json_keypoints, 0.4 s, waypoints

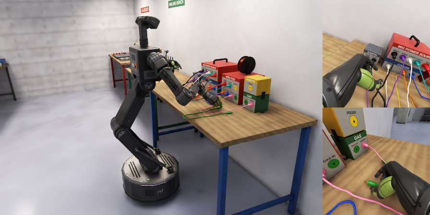R 497 -287 836, 59 15 -80, 24 -97 0, 19, tips 14 23 124, 15 71 126, 7 44 74, -10 40 66, -21 39 59. L 461 352 1017, 42 -66 -62, -85 -53 -1, 19, tips 15 -23 124, 15 -70 126, 6 -43 74, -10 -40 66, -21 -39 60. Base. Camera -473 -1745 1457, 31 89 -34, 94 -34 -5
{"right": {"points": [426.9, -305.5, 931.1, 492.4, -268.5, 835.6, 501.9, -306.4, 835.4], "thumb": [14.3, 23.3, 123.8], "index": [15.3, 70.9, 125.6], "middle": [6.6, 43.6, 74.5], "ring": [-10.0, 40.3, 65.9], "little": [-21.2, 38.7, 59.3]}, "left": {"points": [411.0, 431.0, 1091.6, 445.1, 341.7, 1016.5, 477.7, 362.3, 1016.8], "thumb": [15.2, -23.1, 124.5], "index": [15.2, -69.7, 125.6], "middle": [6.3, -43.4, 74.1], "ring": [-9.9, -40.0, 66.0], "little": [-21.3, -38.8, 59.7]}, "base": [0.0, 0.0, 0.000]}

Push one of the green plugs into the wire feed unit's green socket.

{"right": {"points": [433.9, -304.1, 923.3, 499.5, -267.0, 827.9, 509.0, -305.2, 827.7], "thumb": [14.5, 23.3, 123.8], "index": [15.5, 71.4, 125.5], "middle": [6.6, 43.7, 74.7], "ring": [-10.0, 40.3, 66.5], "little": [-20.9, 38.7, 59.3]}, "left": {"points": [411.1, 430.9, 1091.6, 445.3, 341.7, 1016.5, 477.7, 362.2, 1016.8], "thumb": [15.0, -23.4, 124.6], "index": [15.0, -70.0, 125.7], "middle": [6.2, -43.2, 73.4], "ring": [-9.9, -40.0, 66.1], "little": [-21.1, -38.8, 59.8]}}
